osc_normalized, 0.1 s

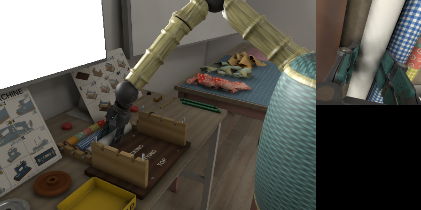R 758 113 774, 34 4 -94, 93 10 34, 41. Base. Camera 19 851 1394, 52 -75 -41, -81 -58 4

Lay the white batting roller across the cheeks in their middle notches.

[0.000, 0.000, 0.062, 0.000, 0.000, 0.000, 0.48, 0.000, 0.000, 0.000]
